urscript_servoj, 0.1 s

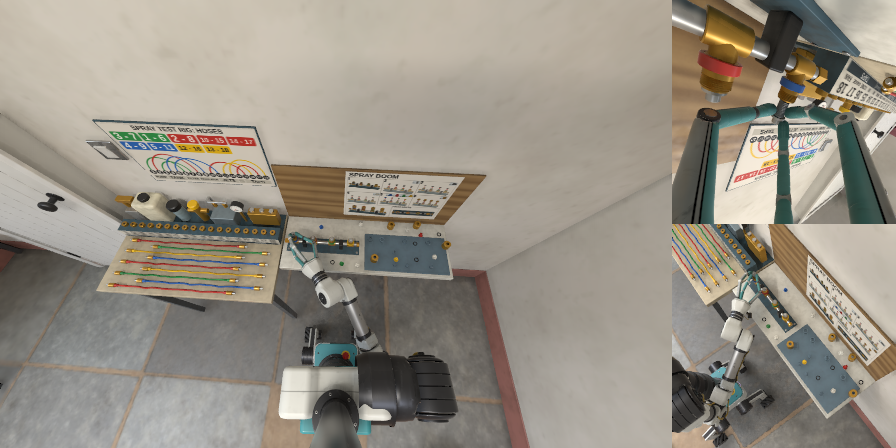R joints -2 -1 -28 117 -161 23 74, 538 189 96, 82 57 -1, -57 82 12, 12, tips 0 -18 199, 6 4 199, -11 6 198. Torso joints 282. Base. Camera 121 -3 981, 48 1 -88, 1 -100 0
servoj([-0.0394, -0.0252, -0.4849, 2.0438, -2.8130, 0.4058, 1.2997])
rq_move(238)
set_thumb([0.000, -0.018, 0.199])
set_index([0.006, 0.004, 0.199])
set_middle([-0.011, 0.006, 0.198])
set_torso([0.282])
set_base([0.000, 0.000, 0.0000])

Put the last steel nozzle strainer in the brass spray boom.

servoj([-0.0488, -0.0312, -0.4797, 2.0279, -2.7813, 0.3878, 1.2582])
rq_move(255)
set_thumb([0.000, -0.011, 0.197])
set_index([0.004, -0.002, 0.197])
set_middle([-0.010, 0.003, 0.198])
set_base([0.000, 0.000, -0.0004])
